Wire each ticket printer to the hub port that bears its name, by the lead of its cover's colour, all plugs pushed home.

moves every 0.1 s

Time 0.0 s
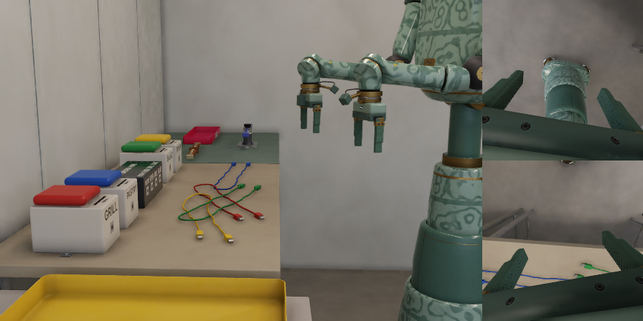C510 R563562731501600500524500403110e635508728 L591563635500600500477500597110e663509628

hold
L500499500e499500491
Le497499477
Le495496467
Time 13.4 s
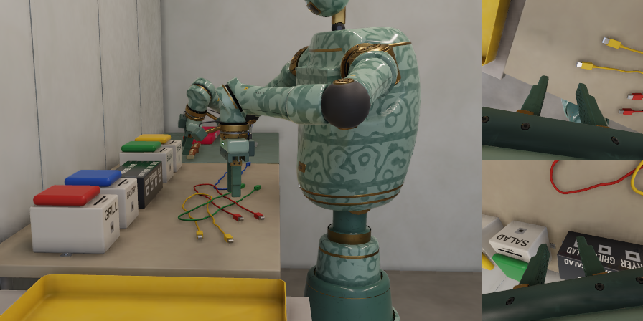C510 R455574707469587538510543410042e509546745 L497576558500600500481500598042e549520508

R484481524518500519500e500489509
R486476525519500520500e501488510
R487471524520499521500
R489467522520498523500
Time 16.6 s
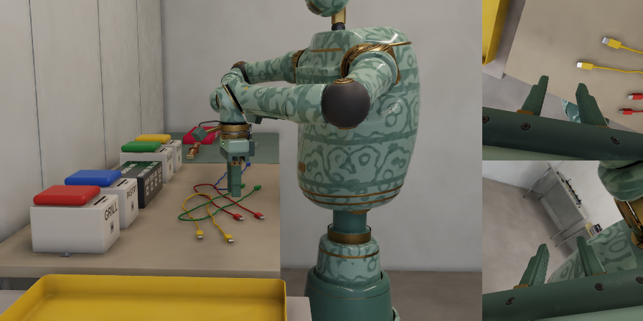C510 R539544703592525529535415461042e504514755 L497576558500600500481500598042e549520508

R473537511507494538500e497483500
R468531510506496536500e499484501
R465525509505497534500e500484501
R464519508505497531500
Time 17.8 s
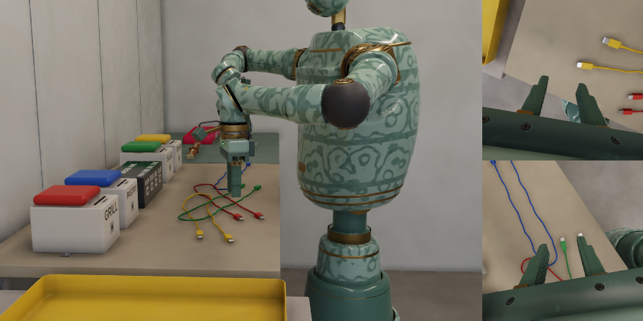C510 R503560711523586545591498458042e504500756 L497576558500600500481500598042e549520508

R495499501
R498499500500500501500
hold
hold
hold
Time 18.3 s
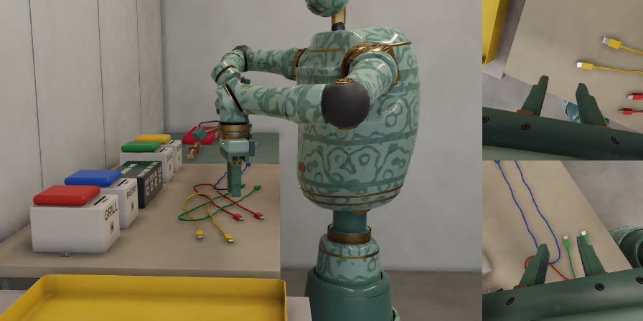C510 R502560711521586545591500458042e504499756 L497576558500600500481500598042e549520508

R501511500
R501525500e497510499
R501539501e495516496
R500549500
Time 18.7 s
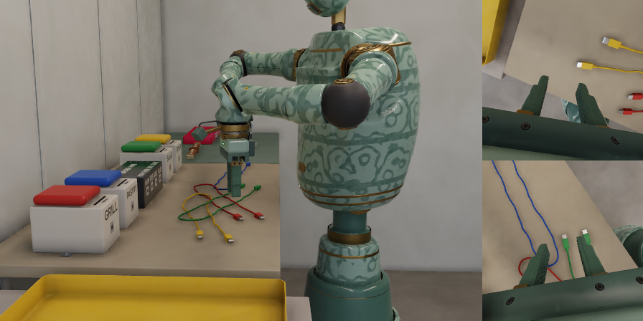C510 R502570711521586546591500458042e503504755 L497576558500600500481500598042e549520508

R500553500
R501551500
R501541500499500501500
R500529500
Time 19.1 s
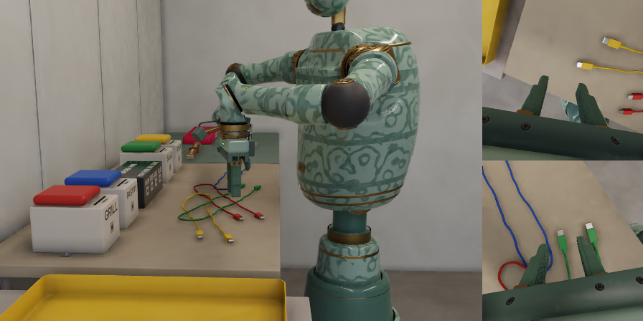C510 R502591711521586546591500458042e501515751 L497576558500600500481500598042e549520508

R500514500
hold
hold
hold
hold
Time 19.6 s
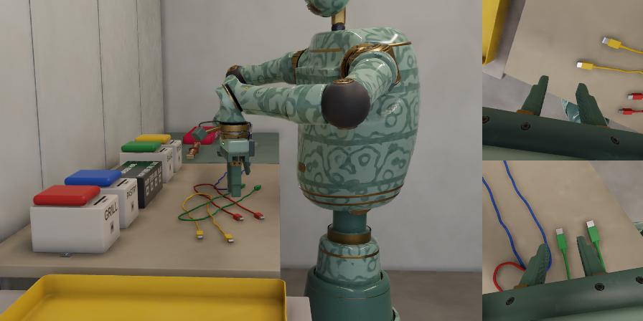C510 R502595711521587545591500458042e501517751 L497576558500600500481500598042e549520508

hold
R500508503500500500488
R500517506
R500523507
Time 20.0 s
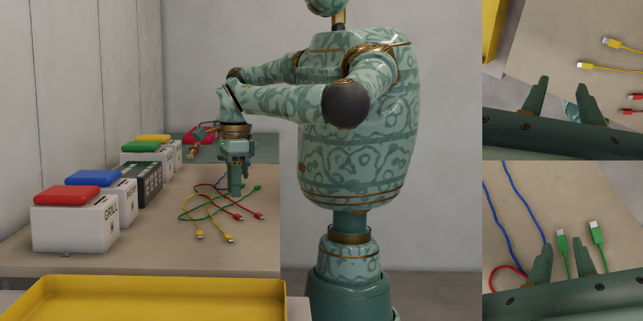C510 R502599712521587545591500458030e501519751 L497576558500600500481500598042e549520508

R500525506
R500520504
R501512502
R501505500
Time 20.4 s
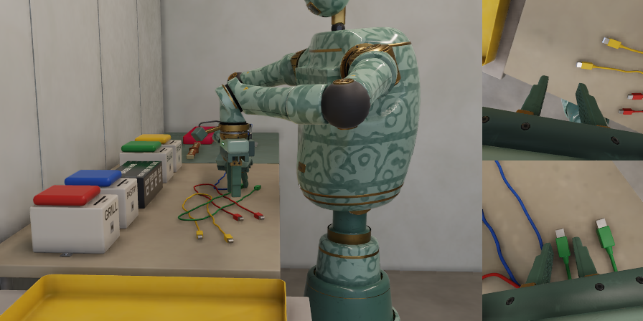C510 R502607714521587545591500458030e502523751 L497576558500600500481500598042e549520508

hold
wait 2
R500499500500500500470
hold
hold
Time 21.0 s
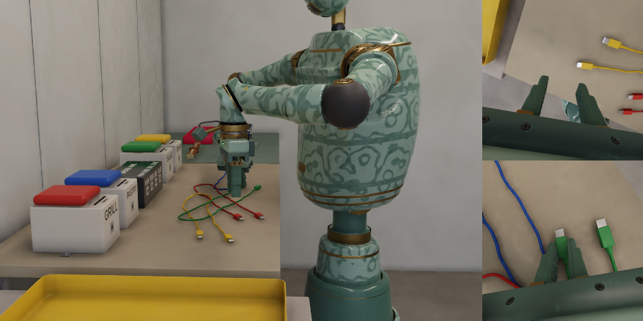C510 R502607714521587545591500458015e502523751 L497576558500600500481500598042e549520508

hold
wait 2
R498494500
R494483499
R491478499500495500500
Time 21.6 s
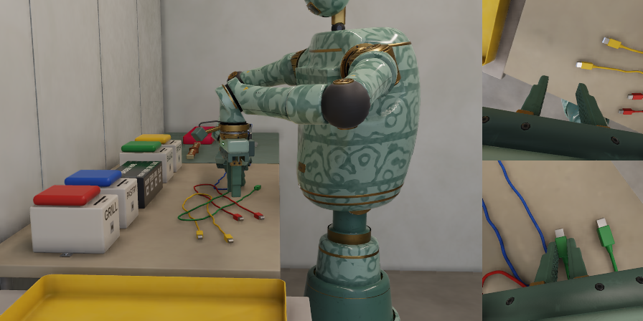C510 R501604714521587545591500458015e502521751 L497576558500600500481500598042e549520508

R490480499500487500500
R488484499501482500500
R487487498501481500500e491485494
R485488497500481500500
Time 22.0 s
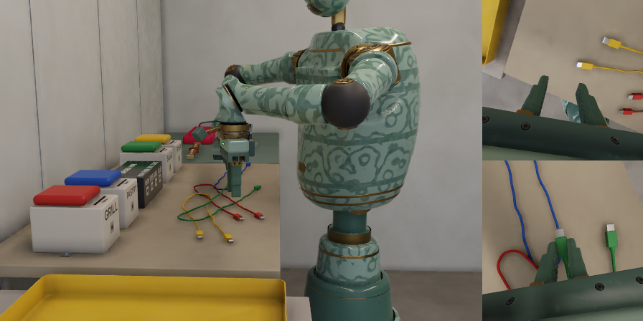C510 R496597713512586549597500477015e499515750 L497576558500600500481500598042e549520508

R484489497500481500500
R483491497500481500500
R482492497500480500500
R482494497500480500500
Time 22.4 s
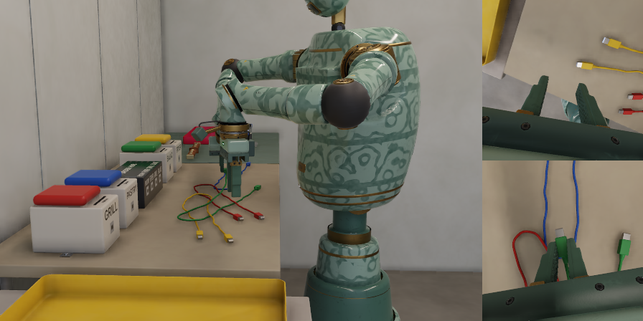C510 R488593712496587550600499510015e497511748 L497576558500600500481500598042e549520508

R481495496500480501500
R481495495500481501500
R482496495500481500500
R481497495500480500500
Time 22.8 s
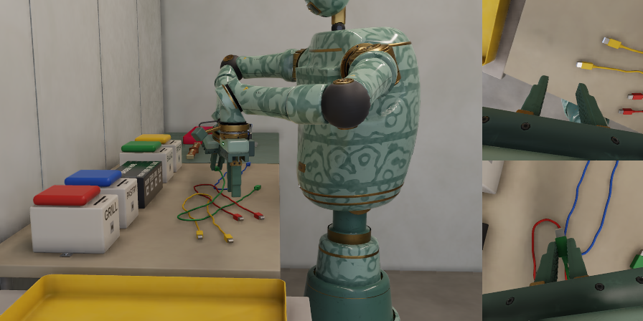C510 R480591710481586547592500538015e496507747 L497576558500600500481500598042e549520508

R481498495499481501500
R481498495499481501500
R482499496500481500500e502493503
R481499495500481500500e502493503
